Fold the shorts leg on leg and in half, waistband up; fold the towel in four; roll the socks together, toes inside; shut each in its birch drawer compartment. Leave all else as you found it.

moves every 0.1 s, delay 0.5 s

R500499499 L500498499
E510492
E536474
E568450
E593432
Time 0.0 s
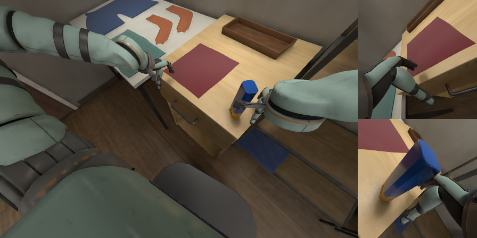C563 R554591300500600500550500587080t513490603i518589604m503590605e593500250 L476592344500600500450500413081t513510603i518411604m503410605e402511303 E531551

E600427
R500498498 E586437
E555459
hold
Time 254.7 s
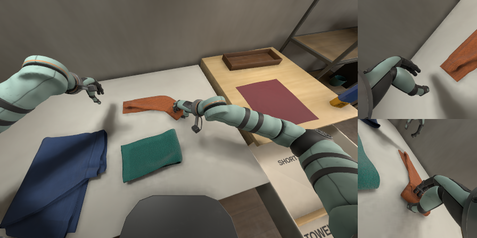C557 R503612331477595519428470563025t513521604i518558605m503559605e599582280 L421590336501600500519500402040t513487605i518434606m503434605e377561257 E500542

R500500500506500507500t500504500i500493500m500494500
R500500500507500508500t500505500i500493499m500493499
R500500499507500508500t500505500i500492499m500493499
R500501499505500506500t500506500i500492499m500493499
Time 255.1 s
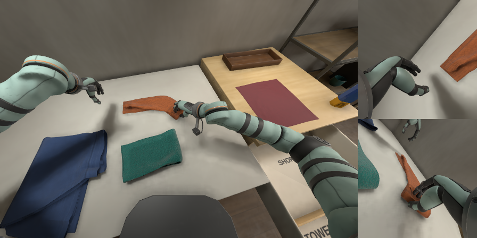C557 R503612331469591526431459560017t513524604i518553606m503554606e600587276 L421590336501600500519500402040t513487605i518434606m503434605e377561257 E500542

R500500500503500504500t500507499i500493499m500493499
R500500500t500502499i499492498m500493499
Ri499492498m500492499
Rt501515495i498489496m501494496
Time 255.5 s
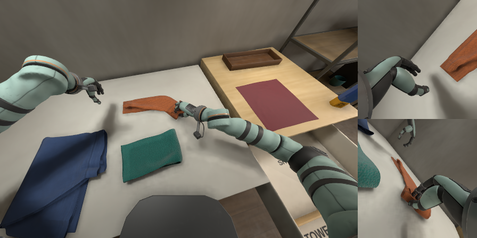C557 R502612332459584535436446555009t513527605i518548606m503549606e600593270 L421590336501600500519500402040t513487605i518434606m503434605e377561257 E500542

Rt502527490i498483492m501491494
Rt504536483i497478488m502488492
Rm501488493
Ri498477488
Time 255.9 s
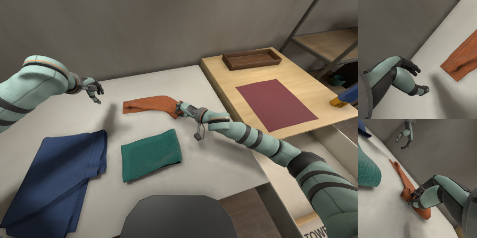C557 R502612332456582537438443554006t513526605i518544606m503545607e600595268 L421590336501600500519500402040t513487605i518434606m503434605e377561257 E500542

hold
R500501500499500499500
R500499500498500497500
R500498500496499495500
R499497501495499493500
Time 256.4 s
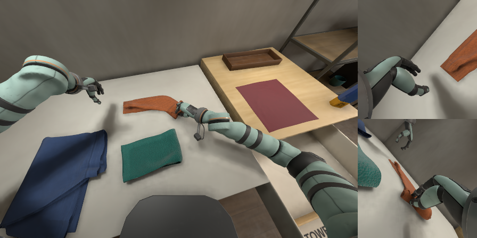C557 R502612332456582537438443554002t512530605i518544606m501545606e600595268 L421590336501600500519500402040t513487605i518434606m503434605e377561257 E500542

R499496501494499493500
R499495501494499493500
R498494501494499492500
R498494501493499492500
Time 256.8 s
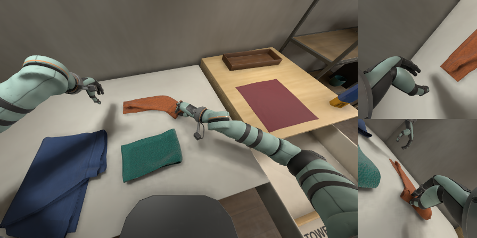C557 R502611332459585534436447555002t512530605i518544606m501545605e600592271 L421590336501600500519500402040t513487605i518434606m503434605e377561257 E500542

R498494502493499492500
R497493502493499491500
R497493501493499491500
R497493502494499492500
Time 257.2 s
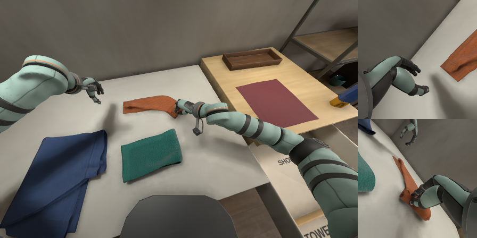C557 R501610333469591526430459558001t512530605i518544606m501544605e599585278 L421590336500600500519500402040t513487605i518434606m503434605e377561257 E500542

R497494502494498492500
R497494502494498492500
R496494502494498492500
R496495502494498492500
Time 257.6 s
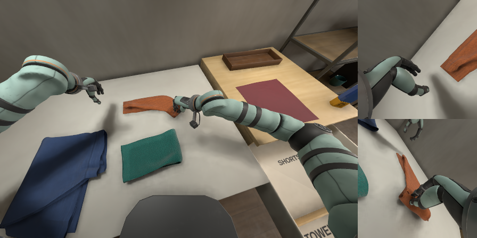C557 R500608333481597516424475561001t512529605i518543606m501544605e595576286 L421590336500600500519500402040t513487605i518434606m503434605e377561257 E500542

R497495502495499493500t504533483m503490495
R497495502495499494500
R497496502495499494500
hold
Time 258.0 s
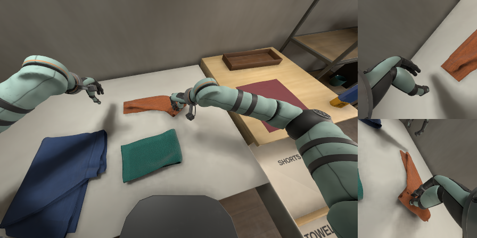C557 R499606334492600506421490560001t512529605i518543606m501543605e590568291 L421590336500600500519500402040t513487605i518434606m503434605e377561256 E500542

R500497499
hold
hold
hold
